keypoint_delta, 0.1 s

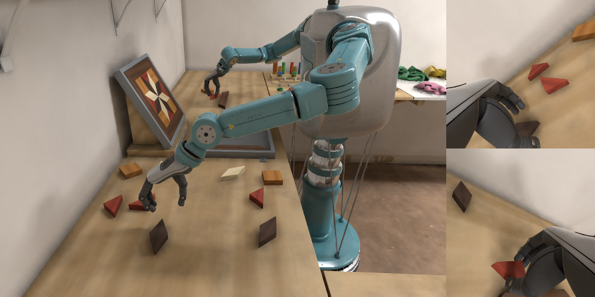R -55 449 1453, 3 100 -2, -79 4 62, 29, tips 15 26 124, 21 69 125, 4 71 125. L -139 449 569, 0 100 0, 99 0 15, 52, tips 15 -13 125, 21 -80 125, 4 -81 126. Base. Camera 519, 0 47 88, 100 0 0

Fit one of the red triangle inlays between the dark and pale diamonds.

R510500460498500517512500483t501511497i499493498m500496499 L488513458501500514499500486t500500500i500500500m500500500 B500500500
